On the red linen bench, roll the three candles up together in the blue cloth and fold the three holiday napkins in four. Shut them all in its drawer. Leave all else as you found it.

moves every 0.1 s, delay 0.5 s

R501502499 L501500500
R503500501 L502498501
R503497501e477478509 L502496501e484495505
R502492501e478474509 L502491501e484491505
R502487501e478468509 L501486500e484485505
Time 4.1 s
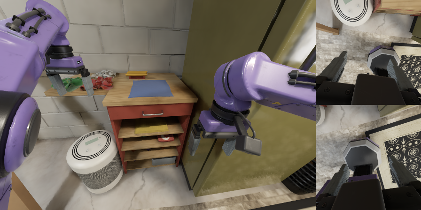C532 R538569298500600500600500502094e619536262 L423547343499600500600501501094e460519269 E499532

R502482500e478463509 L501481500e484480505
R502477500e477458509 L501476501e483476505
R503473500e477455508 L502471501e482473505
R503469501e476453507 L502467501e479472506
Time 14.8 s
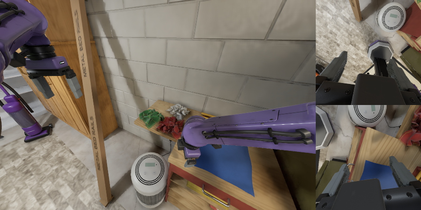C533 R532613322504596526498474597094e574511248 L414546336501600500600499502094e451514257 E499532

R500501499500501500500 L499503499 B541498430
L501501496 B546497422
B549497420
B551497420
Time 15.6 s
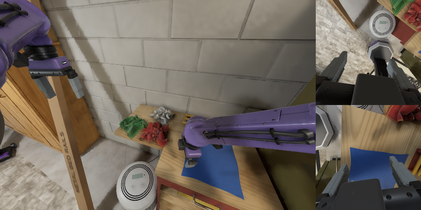C533 R532613323503596526499474597094e573511249 L415546337500600500600500502094e449515258 E499532

L498502497 B526498460
R498500502 L496502501 B516499476
B507499490
R498503505 L497503506
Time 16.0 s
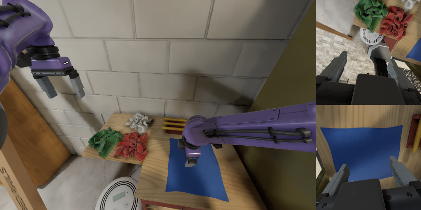C533 R531613324503597526499474597094e573511251 L415546338500600500600500501094e448515263 E499532

R498500501500499500500
hold
R500498497
hold
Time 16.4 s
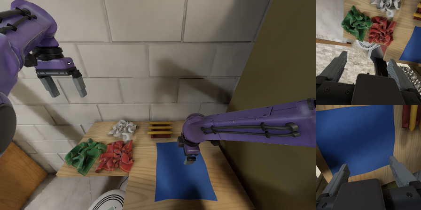C532 R531612328503596527499474596094e571512259 L415545342499600500600501501094e445516269 E499532

hold
B500500500 E500503
E501521
E502549
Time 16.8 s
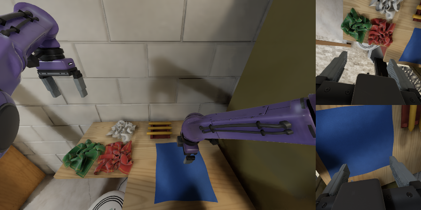C532 R531613329503597526498474597094e571512260 L414546343499600500600501501094e445517269 E499532

R500500500 E503574
E503582
E502566
hold
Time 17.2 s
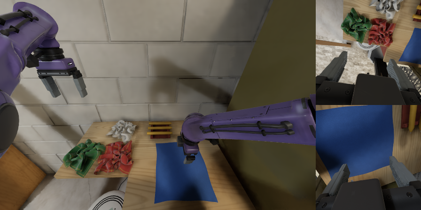C533 R531613328502597526498474597094e572512259 L414546343499600500600501501094e445516268 E499533

hold
hold
hold
hold
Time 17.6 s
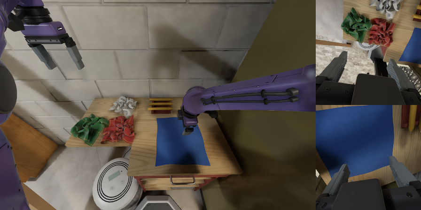C546 R532608331503597526499474597094e572507261 L415541346499600500600501501094e445512272 E500547

hold
hold
R496502507500500500493
R491505515501500500486
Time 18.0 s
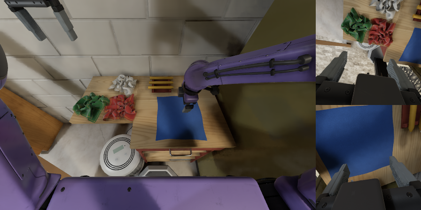C554 R532605333503597526499474597094e572505263 L416538348499600500600501500094e446509274 E500554

R485509525
R481512532502500501492
R478514538502500501500
R476515542503500501493
R475515545503500501500
R473516547503500501493
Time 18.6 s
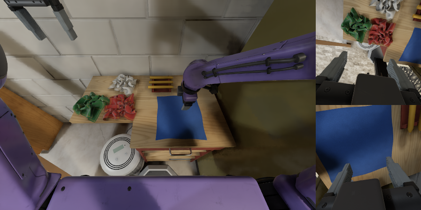C554 R531606335503597526499474597080e570505265 L416538348499600500600501500094e445509274 E500554

R473517548503500501500
R472517548503500501492
R473516547503500501500
R474515544503500501493
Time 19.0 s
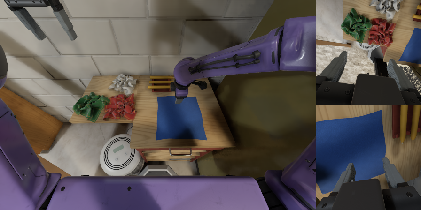C554 R524610347502596528499472596065e564510275 L416538348499600500600501500094e446509274 E500554

R477514540503500502500
R480512536503500501493
R483510530503500501500
R487508523
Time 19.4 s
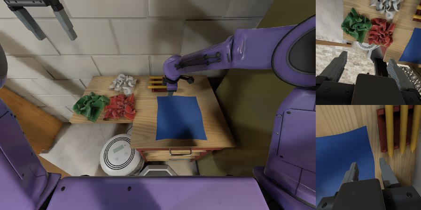C554 R515616363502595530500470595050e555519288 L416538348499600500600501500094e446509273 E500554

R492504514
hold
R499500502
hold
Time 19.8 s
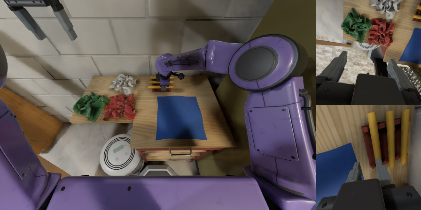C554 R507621376501595532500468595036e549531297 L416538348499600500600501500094e446509273 E500554

hold
hold
hold
hold
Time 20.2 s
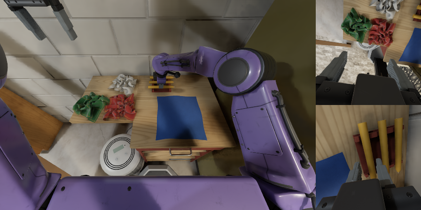C554 R504623382501594533500467594036e545537300 L416538348499600500600501500094e446509273 E500554

R499499499
R498499498
hold
R498499499
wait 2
R500500500
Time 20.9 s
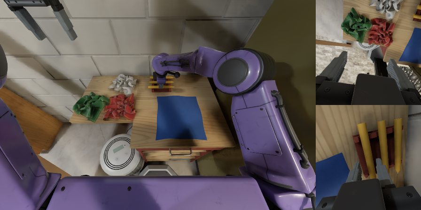C554 R503623383500594534500466594036e545537300 L416538348499600500600501500094e445509274 E500554

hold
R501505502
R501511505
R501519507
R502524509
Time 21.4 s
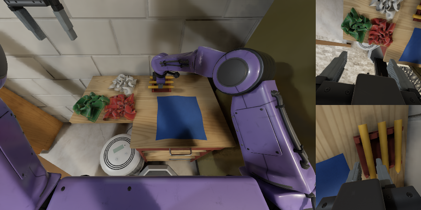C554 R503623382500594534500466594036e545536300 L416538348499600500600501500094e446509274 E500554

R502524510501500501500
R502521508
R501514505
hold
hold
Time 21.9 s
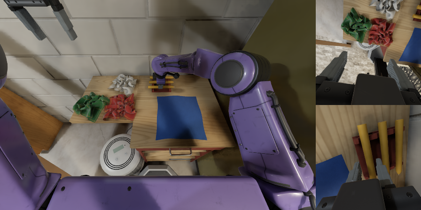C554 R503627384500594534500466594036e544541302 L416538348499600500600501500094e446509274 E500554

hold
R500500500500500500496
hold
R500500500500500500496
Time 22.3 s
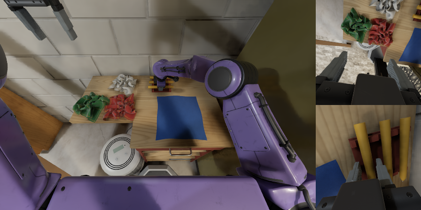C554 R504633386500594534500466594036e544544303 L416538348499600500600501500094e446509273 E500554

hold
R500500500500500500496
hold
R500500500500500500496
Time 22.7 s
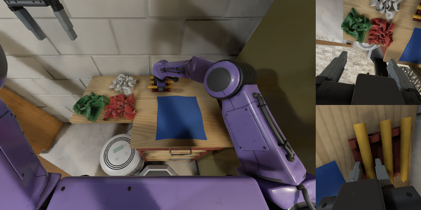C554 R504634387500594535500465594032e544545303 L416538348499600500600501500094e446509274 E500554

hold
R500500500500500500496
hold
hold
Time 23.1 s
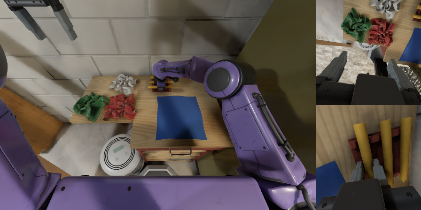C554 R504634387500594535500465594025e544545303 L416538348499600500600501500094e446509274 E500554

hold
R500491499499500500500
R500482497498500500500
R500475496497500499500
R501475493496500499500
R505483487495500499500
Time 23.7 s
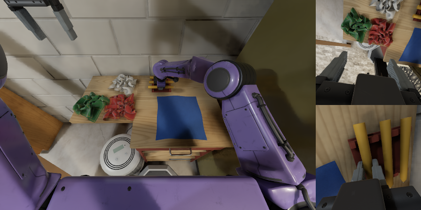C554 R504634387500594535500465594020e544545304 L416538348499600500600501500094e446509274 E500554

R511491480494500500500
R520498469492500500500e523480494
R528500459490500500500
R535501450488500500500
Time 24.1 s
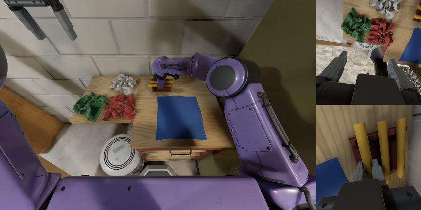C554 R504627385500595532500468595020e544542302 L416538348499600500600501500094e446509274 E500554

R539501445487500500500
R539501444487500500500
R537501446488500500500
R531502454490500500500
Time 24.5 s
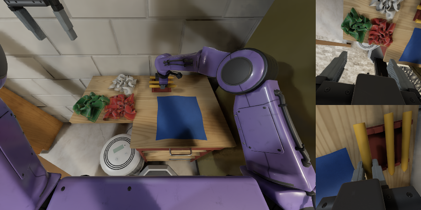C554 R509625376500597524500476597020e551535300 L416538348500600500600500500094e446509273 E500554

R525503463491500500500
R517507474493500499500
R510511483495500499500
R506517488496500499500
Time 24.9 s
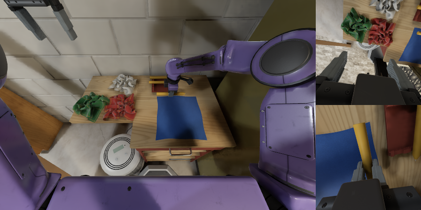C554 R520625361500599513500487599020e560528296 L416538348500600500600500500094e445509274 E500554

R504520492
R503521493498500500500
R502517495
R501511497
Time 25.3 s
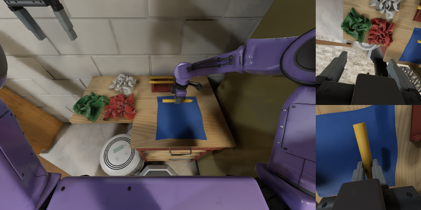C554 R528627349500600503500497600020e568523292 L416538348500600500600500500094e445509274 E500554

hold
hold
hold
hold
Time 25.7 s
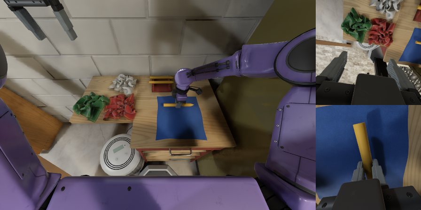C554 R530634346500600500500500600020e568526294 L416538348499600500600501500094e445509274 E500554

R500501500
R500502500
R500503500
R500503500
R500503500
R500504499
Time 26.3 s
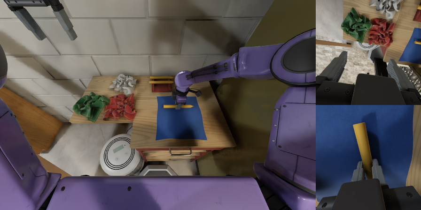C554 R530635345500600500500500600020e568526294 L416538348499600500600501500094e446509274 E500554

R500504499
R500504499
R500503500
R501503500
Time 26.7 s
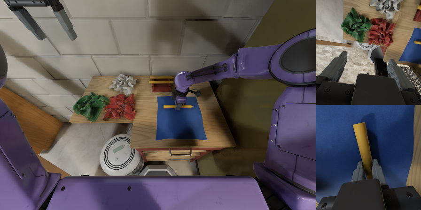C554 R530636345500600500500500600020e568527294 L416538348499600500600501500094e446509274 E500554

R501503500
R501504500
R500500500500500500500
hold
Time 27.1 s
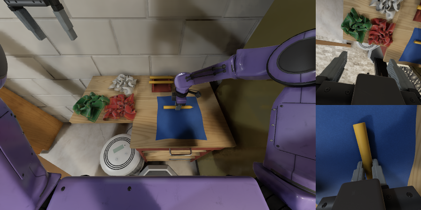C554 R530638345500600500500500600020e567527295 L416538348499600500600501500094e446509274 E500554

hold
hold
hold
hold
